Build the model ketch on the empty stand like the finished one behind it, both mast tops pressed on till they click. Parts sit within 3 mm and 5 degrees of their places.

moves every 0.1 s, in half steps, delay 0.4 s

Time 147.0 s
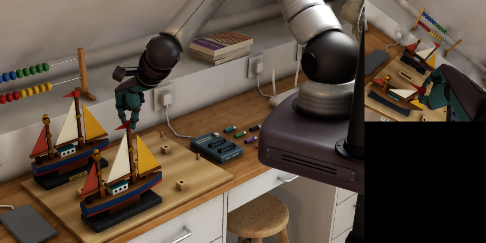C527 R466657561496600496435500576011t515529625i515566626m507544566r490541558l478540553e546548579

R515464502t500490500i500509500m500500502r500500502
R526448503t500480500i500519500m500500502l500500502
R537438504t500471500i500529500m500500502
R543434507t500471498i500528498m500500502
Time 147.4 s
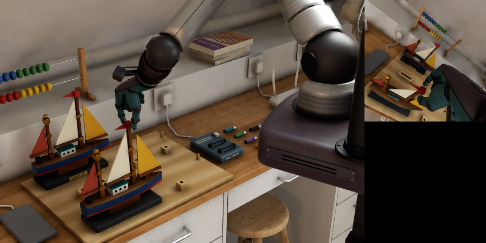C527 R466656561496600496435500576016t515525625i515569626m506544570r490540564l478540556e546548579

R547436505l501500501
R552438508e575448464
R549444505e571454465
R543454505
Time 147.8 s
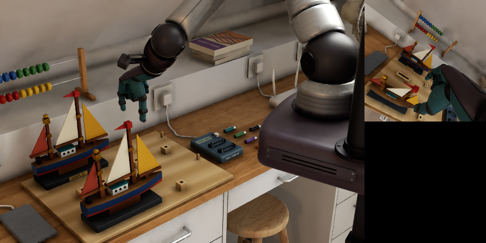C527 R470648562495600496435500576054t515500626i515595627m506544573r490540565l478540559e552542577

R530468504
R518482503
hold
hold
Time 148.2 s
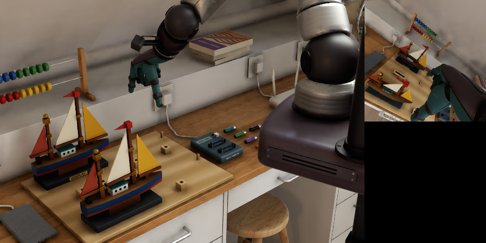C527 R478638563495600496435500576071t515488623i515604624m506544574r490540565l479540559e564533571

R502498499
hold
hold
hold
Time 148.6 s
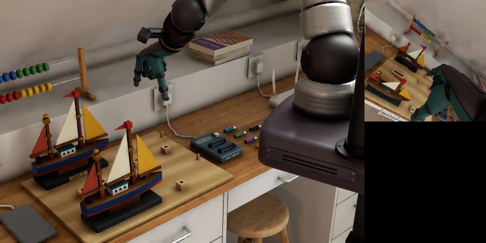C527 R480635564496600496435500576071t515488623i515604624m506544574r490540565l479540559e570530568

hold
hold
hold
hold
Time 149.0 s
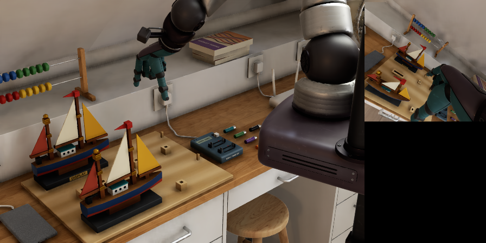C527 R480635564496600496435500576071t515488623i515604624m506544574r490540565l479540559e570530568

hold
hold
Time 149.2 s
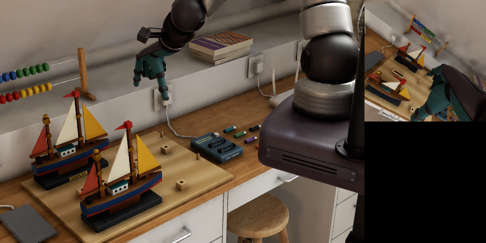C527 R480635564496600496435500576071t515488623i515604624m506544574r490540565l479540559e570530568

hold
hold
hold
hold
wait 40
done
